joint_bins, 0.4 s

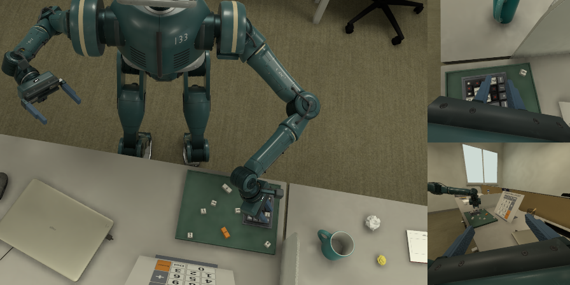R joints -45 27 57 141 -54 60 -72, 284 -285 1016, 68 73 -7, 72 -65 25, 110. L joints 65 47 -75 93 -139 95 104, 539 349 822, 26 48 -84, 88 -48 0, 32. Torso joints 335. Base. Camera 889 55 2117, -42 9 -90, 2 100 9

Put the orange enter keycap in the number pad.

128 128 128 128 128 128 128 255 128 138 123 145 125 98 85 107 128 128 128 128
